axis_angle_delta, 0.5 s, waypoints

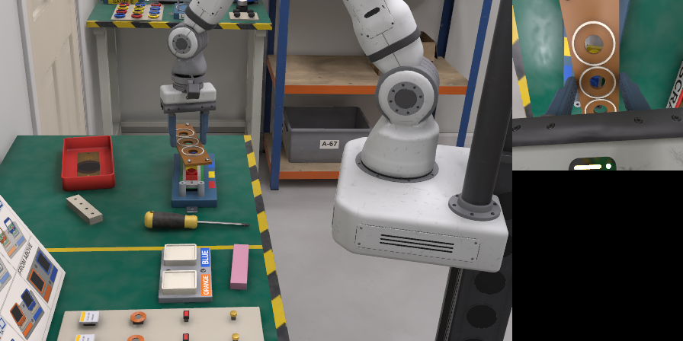R 506 -35 95, 1 0 -100, 88 47 1, 55. Base. Camera 135 1241 691, 15 -88 -45, -98 -19 4

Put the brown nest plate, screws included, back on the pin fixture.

position: -1.4 2.0 -2.4; rotation: 0.03 0.00 -1.00 12.6; gripper: 4.9
base: 0.1 0.0 0.0
